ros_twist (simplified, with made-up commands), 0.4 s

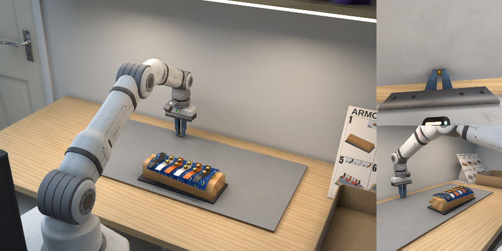R 749 190 25, -1 0 -100, -18 98 0, 12. Camera -480 -769 896, 70 53 -47, 61 -80 1

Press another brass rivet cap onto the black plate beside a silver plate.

twist: {linear: {x: -0.024, y: -0.011, z: 0.074}, angular: {x: 0.00, y: 0.00, z: 0.00}}
gripper: {position: 0.000}
